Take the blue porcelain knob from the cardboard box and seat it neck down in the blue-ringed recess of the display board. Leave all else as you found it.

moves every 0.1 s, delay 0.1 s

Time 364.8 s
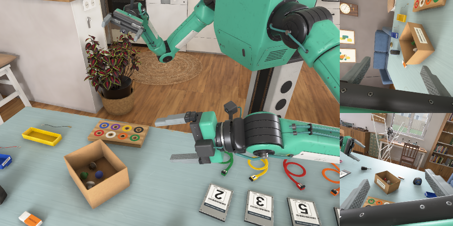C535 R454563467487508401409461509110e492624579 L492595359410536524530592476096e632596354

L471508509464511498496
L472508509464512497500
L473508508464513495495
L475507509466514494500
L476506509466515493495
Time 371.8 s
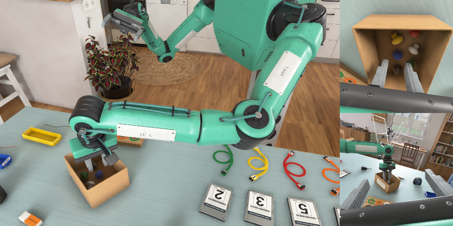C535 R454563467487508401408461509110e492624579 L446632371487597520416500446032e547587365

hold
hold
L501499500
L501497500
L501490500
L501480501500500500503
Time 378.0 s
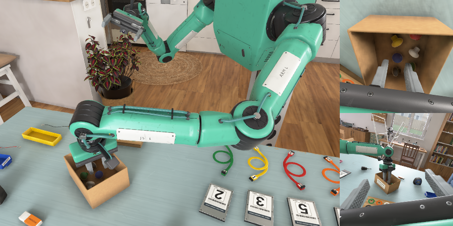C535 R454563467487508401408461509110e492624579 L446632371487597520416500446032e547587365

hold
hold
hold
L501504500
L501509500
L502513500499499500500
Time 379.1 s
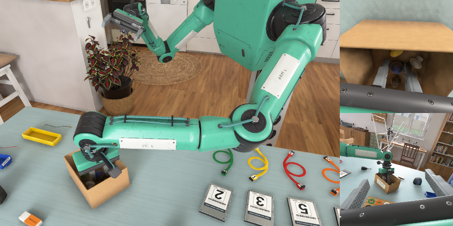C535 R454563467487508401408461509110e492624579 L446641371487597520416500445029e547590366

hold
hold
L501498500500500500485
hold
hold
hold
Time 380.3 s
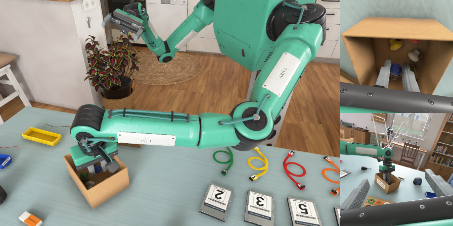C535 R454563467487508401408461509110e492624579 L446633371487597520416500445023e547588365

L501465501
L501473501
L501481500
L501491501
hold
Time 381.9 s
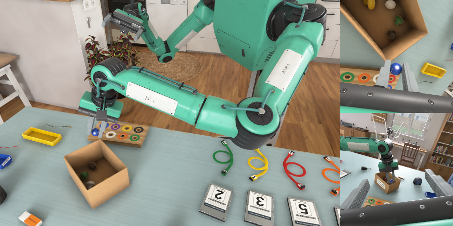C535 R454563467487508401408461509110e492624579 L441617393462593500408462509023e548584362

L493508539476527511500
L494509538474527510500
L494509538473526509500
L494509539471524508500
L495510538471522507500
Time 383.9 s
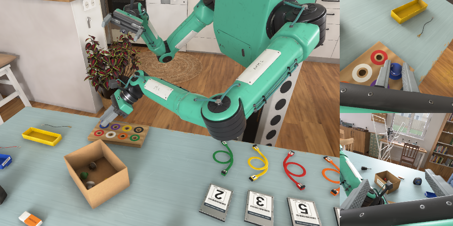C535 R454563468487508401408461509110e492624579 L434636431428563473463496593023e535590377

L501502500
hold
hold
hold
L501499500500500501510
hold
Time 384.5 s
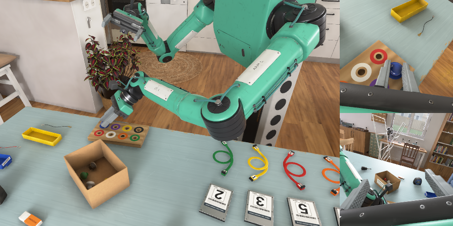C535 R454563468487508401408461509110e492624579 L434637431427563473463496593025e535590377

hold
hold
L503495500500500500507
L507489501
L512480503500500500515
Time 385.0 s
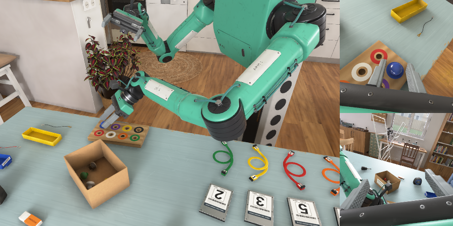C535 R454563468487508401408461509110e492624579 L435635431427563473463496593040e536589376

L517471505
L520466506500500500515e499484492
L521466506
L518470506500500500505
L513479504
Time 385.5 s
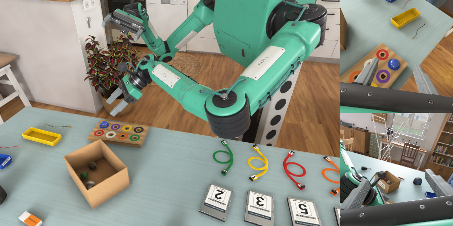C535 R454563468487508401408461509110e492624579 L445619435427563474463496593075e536582372

L507488502
L503494501
hold
hold
hold
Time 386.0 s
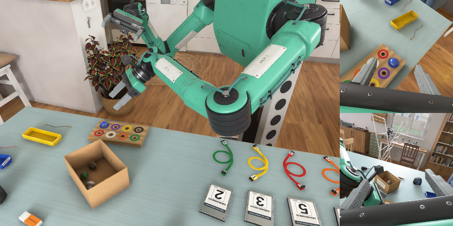C535 R454563468487508401408461509110e492624579 L446616435427563473463496593075e536581371

hold
hold
hold
hold
hold
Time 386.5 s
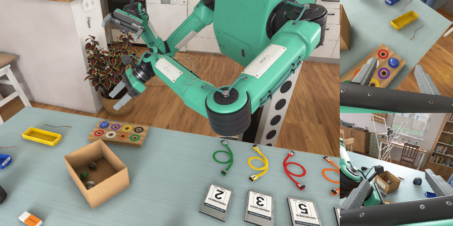C535 R454563468487508401408461509110e492624579 L446616435427563473463496593075e536581371

done
